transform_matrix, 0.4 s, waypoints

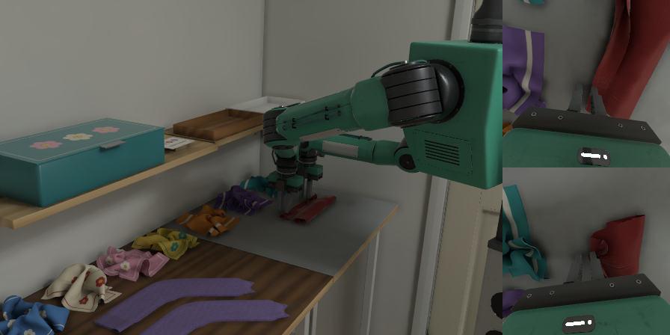R 726 -159 20, 2 -1 -100, -95 -32 -1, 16. L 680 -9 20, 1 1 -100, -94 -33 -2, 16. Base. Camera -526 1200 689, 72 -63 -30, -65 -76 3
right matrix: 0.319 -0.948 0.016 0.726 -0.948 -0.319 -0.005 -0.159 0.010 -0.013 -1.000 0.020; gripper: 0.016
left matrix: 0.328 -0.945 0.014 0.680 -0.945 -0.328 0.007 -0.009 -0.002 -0.015 -1.000 0.020; gripper: 0.016
base: 0.000 0.000 0.000

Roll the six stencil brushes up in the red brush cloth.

right matrix: 0.317 -0.940 0.122 0.749 -0.948 -0.315 0.033 -0.151 0.007 -0.126 -0.992 0.021
left matrix: 0.320 -0.940 0.116 0.703 -0.947 -0.317 0.049 0.000 -0.010 -0.126 -0.992 0.020
